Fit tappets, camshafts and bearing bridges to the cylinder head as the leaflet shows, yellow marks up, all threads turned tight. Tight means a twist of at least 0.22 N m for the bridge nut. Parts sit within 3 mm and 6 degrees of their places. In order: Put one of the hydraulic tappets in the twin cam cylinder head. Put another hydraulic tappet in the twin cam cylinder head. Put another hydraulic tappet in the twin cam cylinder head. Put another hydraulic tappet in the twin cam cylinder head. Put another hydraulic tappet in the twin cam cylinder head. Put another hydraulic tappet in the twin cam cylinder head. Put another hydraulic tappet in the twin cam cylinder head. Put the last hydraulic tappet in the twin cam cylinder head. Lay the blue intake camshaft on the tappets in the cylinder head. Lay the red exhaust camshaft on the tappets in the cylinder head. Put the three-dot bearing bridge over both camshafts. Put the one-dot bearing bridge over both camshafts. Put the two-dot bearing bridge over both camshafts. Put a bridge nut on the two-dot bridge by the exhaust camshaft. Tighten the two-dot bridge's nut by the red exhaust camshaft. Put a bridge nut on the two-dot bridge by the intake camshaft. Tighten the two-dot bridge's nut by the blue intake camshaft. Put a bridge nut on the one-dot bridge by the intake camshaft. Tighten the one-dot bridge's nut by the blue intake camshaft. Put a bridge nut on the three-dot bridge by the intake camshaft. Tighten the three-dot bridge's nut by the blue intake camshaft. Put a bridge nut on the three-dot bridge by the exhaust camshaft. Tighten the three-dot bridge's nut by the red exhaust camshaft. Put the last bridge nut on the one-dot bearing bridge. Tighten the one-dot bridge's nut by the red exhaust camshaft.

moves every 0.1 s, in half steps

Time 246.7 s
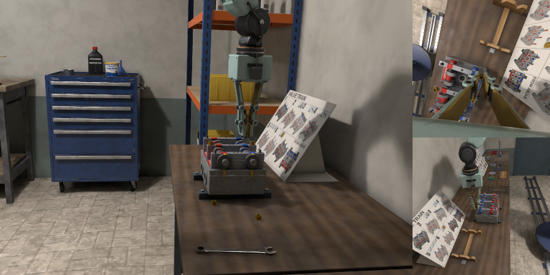C514 R538567554500600500598500522012e461400518

R500502500500582500500
R500502500500582500500
R500502500500582500500
R500502500502582501500
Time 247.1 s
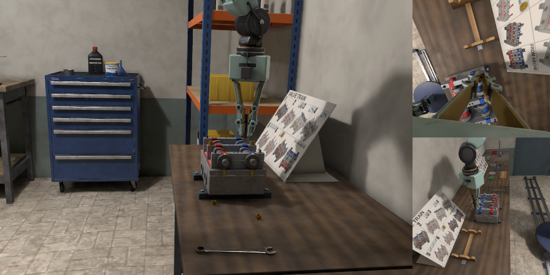C514 R538567554500600500593500463012e461400518

R500502500500582500500
R500502500500582500500
R500502500500582500500
R500502500502582501500
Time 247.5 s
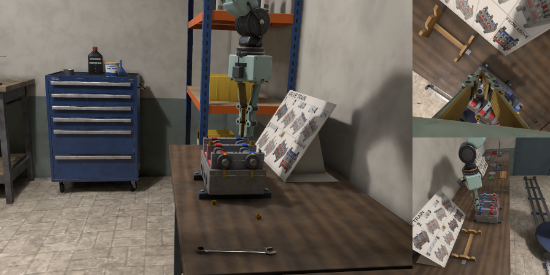C514 R538567554500600500555500416012e461400518

R500502500500582500500
R500502500500582500500
R500502500500580500500
R500502500502582501500
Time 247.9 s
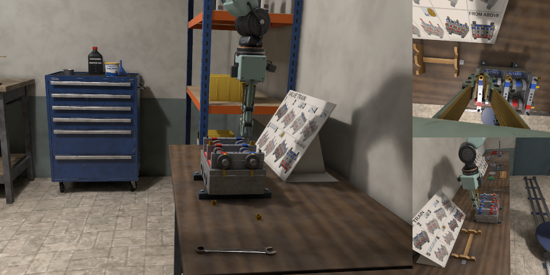C514 R538567554500600500498500400012e461400518

R499502502500582500500
R500502500500582500500
R499502502500582500500
R500502500502582501500
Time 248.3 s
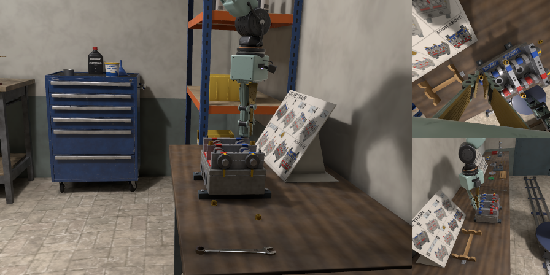C514 R538567554500600500441500419012e461400518

R499502502500582500500
R500502500500582500500
R499502502500582500500
R500502500501582498500
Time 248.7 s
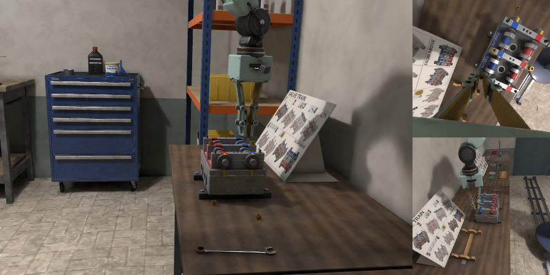C514 R538567554500600500406500467012e461400518

R499502502501582498500
R500502500502582501500
R500502500502580501500
R500502500500580500500
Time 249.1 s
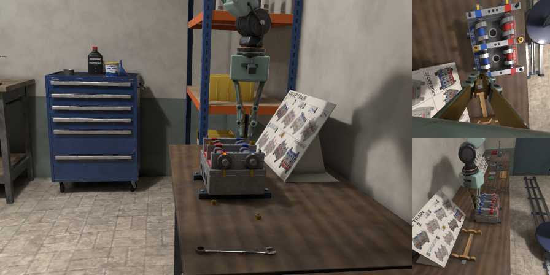C514 R538567554500600500403500526012e461400517

R499502502500582500500
R499502502500582500500
R500502500500576500500
R500502500500548500500
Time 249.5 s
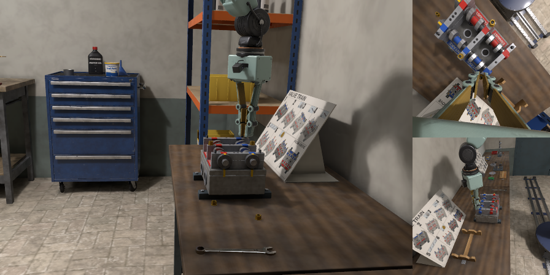C514 R538567554500600500434501575012e461400518

hold
hold
hold
R500502500500500500510
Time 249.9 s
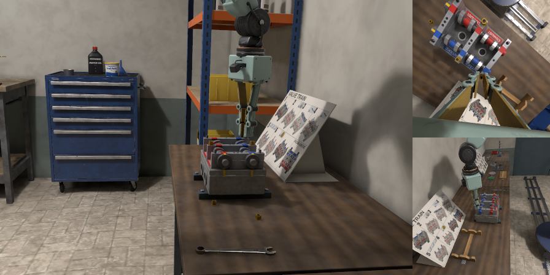C514 R538567554500600500441500580012e461400518

R500502500500500500508
hold
R500498500
R500498500500490500500
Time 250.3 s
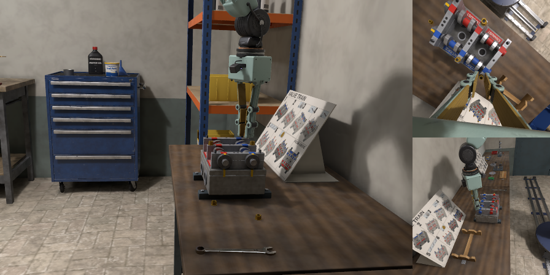C514 R538567554500600500441500581021e461400518

R500500500500476500500
R500500500500456500500
R500500500500436500500
R500498500500422500500
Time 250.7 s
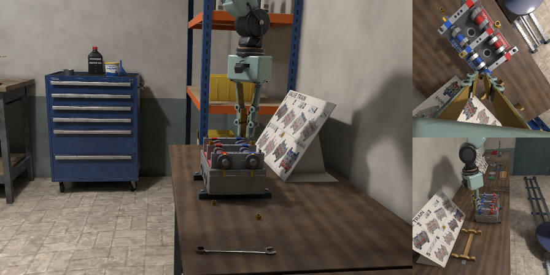C514 R538567554500600500419500559020e461400518

R500500500500418500500
R500500500500418500500
R500500500500420500500
R500500500500420500500
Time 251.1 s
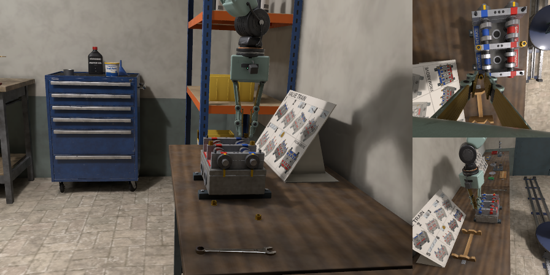C514 R538567554500600500400500510020e461400518

R500500500500418500500
R500500500500418500500
R500500500500420500500
R500500500500420500500
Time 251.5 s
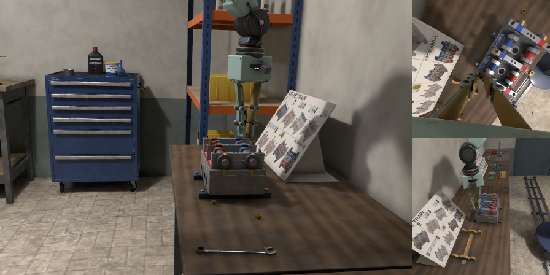C514 R538567554500600500413500451020e461400517

R500500500500418500500
R500500500500418500500
R500500500500420500500
R500500500500420500500
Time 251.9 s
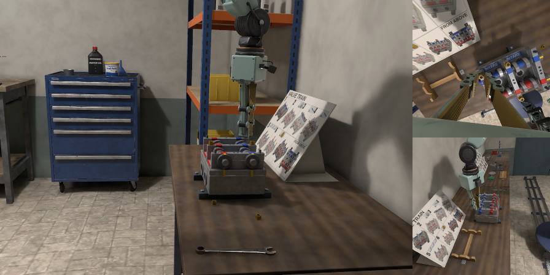C514 R538567554500600500462501407020e461400517

R500500500500420500500
R500500500500420500500
R500500500498418499500
R500500500498418499500
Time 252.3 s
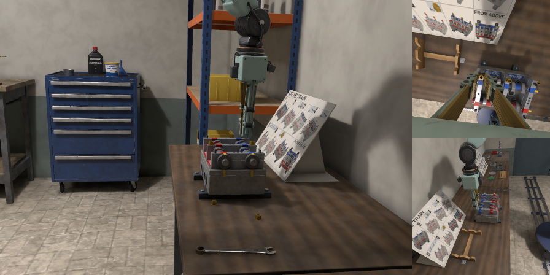C514 R538567554500600500521500402020e461400517

R500498500500420500500
R500500500500420500500
R500500500500418500500
R500500500500418500500
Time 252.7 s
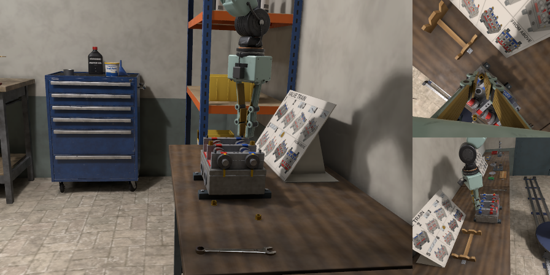C514 R538567554500600500573500432020e461400517

R501500498500420500500
R500500500500420500500
R500500500500418500500
R500500500500418500500
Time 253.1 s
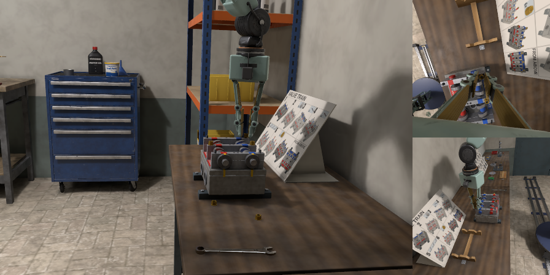C514 R538567554500600500599500485020e461400517

R500500500500420500500
R500500500500420500500
R500500500500418500500
R500500500500418500500
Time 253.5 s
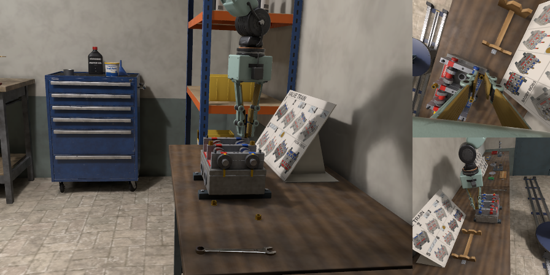C514 R538567554500600500593500537020e461400517

R500500500500420500500
R500500500500420500500
R500500500500420500500
R500498500500442500500
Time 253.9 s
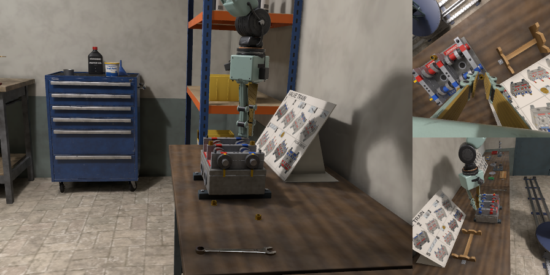C514 R538567554500600500549500587020e461400518

hold
R500500500500496500500
R500502500500500500480
hold
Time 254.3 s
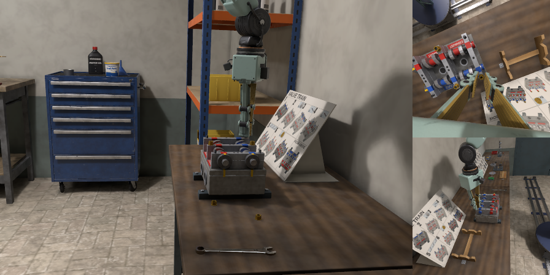C514 R538567554500600500539500592021e461400518

hold
hold
R500498500500502500500
R500498500500526500500
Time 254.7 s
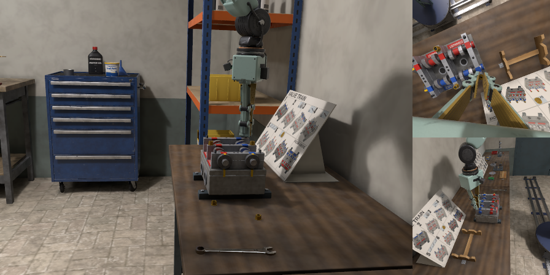C514 R538567554500600500540500592012e461400518

R500500500500558500500
R500500500500578500500
R500500500500582500500
R500500500500584500500
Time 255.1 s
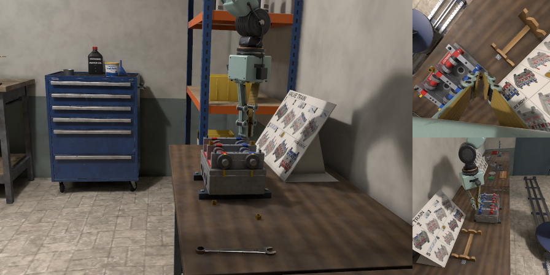C514 R538567554500600500579500561012e461400518

R500500500500584500500
R498498499500582500500
R498498499500582500500
R498498499500584500500
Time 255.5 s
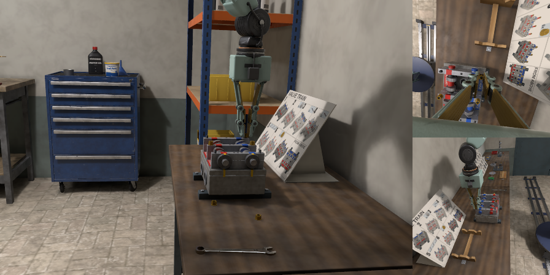C514 R538567554500600500600500504012e461400517

R498498499500584500500
R498498499500584500500
R498498499499584502500
R498500499500584500500
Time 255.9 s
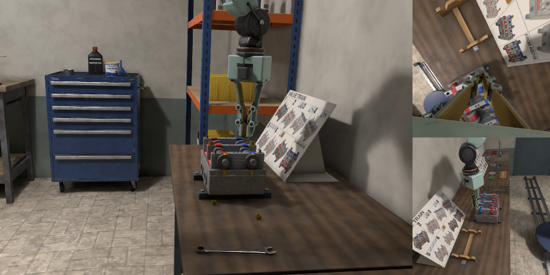C514 R538567554500600500583500445012e461400518

R498500499500584500500
R498500499500582500500
R498500499500582503500
R498500499502584501500
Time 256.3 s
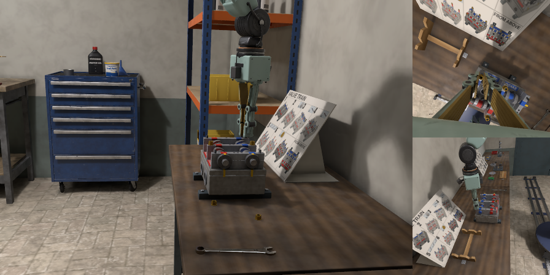C514 R538567554501600500536500407012e461400518

R498500499500584500500
R497500500499584502500
R497500500500584503500
R498500499502584501500
